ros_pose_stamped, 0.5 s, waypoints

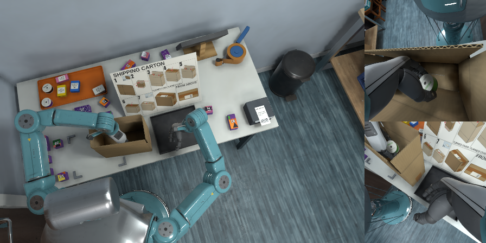R 457 -171 982, -72 4 -69, 60 54 -59, 53, tips 15 13 124, 21 81 125, 4 81 125. L 430 119 950, 22 47 -85, 29 81 52, 46, tips 15 -16 124, 21 -76 125, 4 -77 125. Base. Camera 200 -288 2226, 28 8 -96, 26 -97 -1
right_pose: {position: {x: 0.4568, y: -0.1706, z: 0.9824}, orientation: {x: -0.448, y: -0.803, z: 0.173, w: 0.353}}
right_gripper: {position: 0.0526}
right_thumb: {thumb_x: 0.0151, thumb_y: 0.0132, thumb_z: 0.1243}
right_index: {index_x: 0.0209, index_y: 0.0808, index_z: 0.1248}
right_middle: {middle_x: 0.0042, middle_y: 0.0808, middle_z: 0.1249}
left_pose: {position: {x: 0.4298, y: 0.1185, z: 0.9496}, orientation: {x: 0.170, y: 0.948, z: 0.261, w: 0.070}}
left_gripper: {position: 0.0455}
left_thumb: {thumb_x: 0.0154, thumb_y: -0.0157, thumb_z: 0.1242}
left_index: {index_x: 0.0213, index_y: -0.0757, index_z: 0.1252}
left_middle: {middle_x: 0.0039, middle_y: -0.0767, middle_z: 0.1254}
base: {forward: 0.0000, left: 0.0000, turn_left: 0.000}

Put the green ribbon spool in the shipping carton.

right_pose: {position: {x: 0.4568, y: -0.1706, z: 0.9825}, orientation: {x: -0.447, y: -0.803, z: 0.174, w: 0.354}}
right_thumb: {thumb_x: 0.0149, thumb_y: 0.0128, thumb_z: 0.1243}
right_index: {index_x: 0.0208, index_y: 0.0807, index_z: 0.1248}
right_middle: {middle_x: 0.0041, middle_y: 0.0798, middle_z: 0.1253}
left_pose: {position: {x: 0.4364, y: 0.1217, z: 0.8571}, orientation: {x: 0.162, y: 0.950, z: 0.258, w: 0.071}}
left_gripper: {position: 0.0310}
left_thumb: {thumb_x: 0.0162, thumb_y: -0.0278, thumb_z: 0.1224}
left_index: {index_x: 0.0210, index_y: -0.0681, index_z: 0.1241}
left_middle: {middle_x: 0.0041, middle_y: -0.0714, middle_z: 0.1243}
base: {forward: 0.0001, left: 0.0001, turn_left: 0.000}
